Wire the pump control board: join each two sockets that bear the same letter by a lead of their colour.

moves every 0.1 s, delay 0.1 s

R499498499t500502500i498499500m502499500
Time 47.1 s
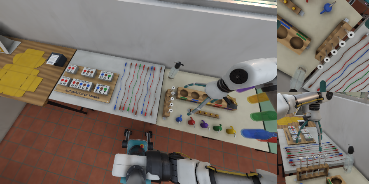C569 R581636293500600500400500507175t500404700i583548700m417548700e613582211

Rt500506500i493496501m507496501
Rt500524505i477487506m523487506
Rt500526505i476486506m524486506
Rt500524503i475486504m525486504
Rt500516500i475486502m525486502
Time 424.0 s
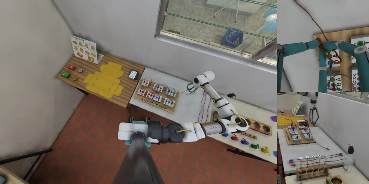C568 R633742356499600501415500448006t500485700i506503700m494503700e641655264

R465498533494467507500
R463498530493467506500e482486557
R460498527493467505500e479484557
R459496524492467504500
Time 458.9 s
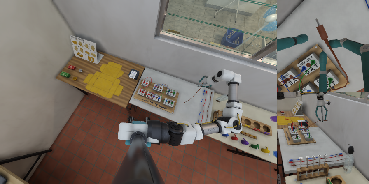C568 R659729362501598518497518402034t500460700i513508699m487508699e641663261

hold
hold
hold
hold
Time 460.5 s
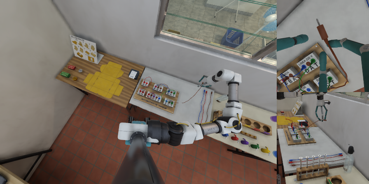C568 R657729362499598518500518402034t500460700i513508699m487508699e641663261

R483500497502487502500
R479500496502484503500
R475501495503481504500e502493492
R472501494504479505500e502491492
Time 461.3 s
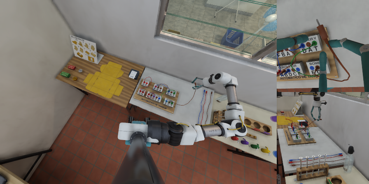C568 R641730360483596520538526411034t500460700i513508699m487508699e642659256

R458501484509472509500
R457500482510472510500
R457499481511472511500
R457498480513473512500
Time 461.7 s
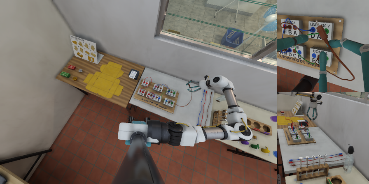C568 R627731355467592522561538431034t500460700i513508699m487508699e642655251

R458496480515475512500
R460495479517477513500
R462494480518480513500e499487480
R466493484519486513500e498489480
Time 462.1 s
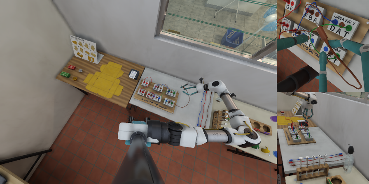C568 R612730348448582524571557458034t500460700i513508699m487508699e642648245

R473494500518499515500e498490485
R486498527510522518500e499497496
R501502552499541522500
R512505567489551525500
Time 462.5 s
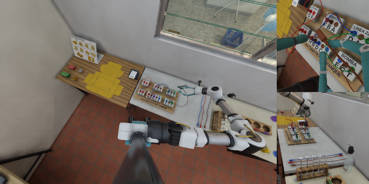C568 R604727352437567540557574466034t500460700i513508699m487508699e642643240

R518506568484553528500
R522506565483553531500
R525506562484553534500
R531505562486556537500
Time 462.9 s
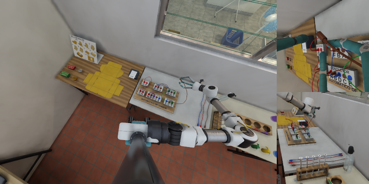C568 R610729376448557563502575434034t500460700i513508699m487508699e643651245

R538500562491557536500
R544488558498552528500
R545476548504543513500
R543468535506534497500
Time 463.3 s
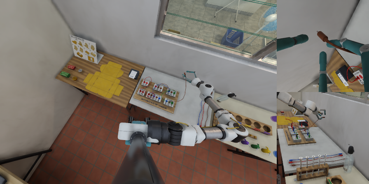C568 R625728396473549583438557446034t500460700i513508699m487508699e642660250

R539467522503527487500
R535472510497522482500
R530481499491518481500
R526491487485515482500
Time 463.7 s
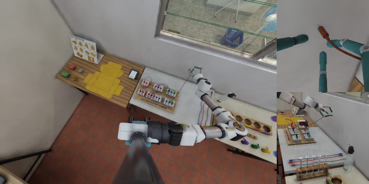C568 R640719404505548588433566467034t500460700i513508699m487508699e642660252

R524499478480511483500
R524505472476509485500
R525509468473506488500
R524511464472505492500
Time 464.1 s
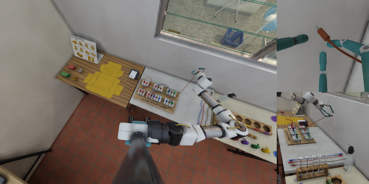C568 R651721397526563574441571460034t500460700i513508699m487508699e642659254

R523510460472505497500
R519509456473505502500
R514508453474504506500
R508507452475503508500
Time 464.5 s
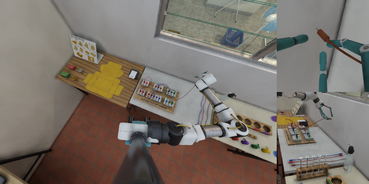C568 R659726383531581550441557443034t500460700i513508699m487508699e642658255

R501504454477502509500
R495502456479501510500
R491499460481499511500e501493500
R488497463483498511500
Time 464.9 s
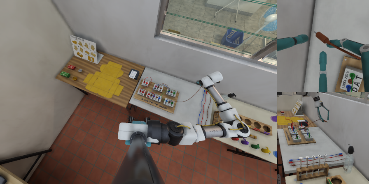C568 R660729366523594527435535433034t500460700i513508699m487508699e642657254

R487496467485497511500
R486495471487497510500
R487494475489497509500
R488493479491497508500
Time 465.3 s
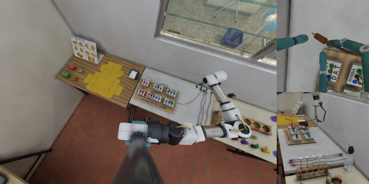C568 R655730355511599511434516426034t500460700i513508699m487508699e643655254

R490494483493497506500
R492495488495497505500
R494496492
hold
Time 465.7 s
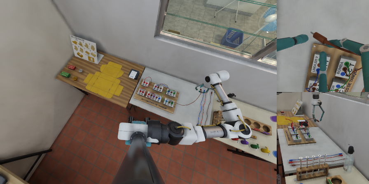C568 R652729349503600504436505423034t500460700i513508699m487508699e643655254

hold
hold
hold
R499509501
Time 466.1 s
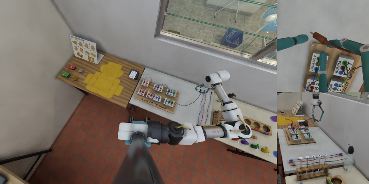C568 R651729349503600503437504423034t500460700i513508699m487508699e643655254

R500521504
R502537507
R503547510
R504556511e498515520
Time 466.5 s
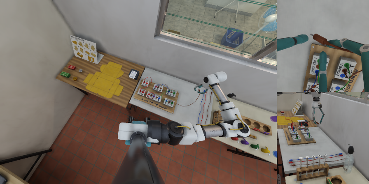C568 R652737350502600503437504423034t500460700i513508699m487508699e642656255

R504560512e496518521
R505562513e495520524
R505564512e494523528
R505564512
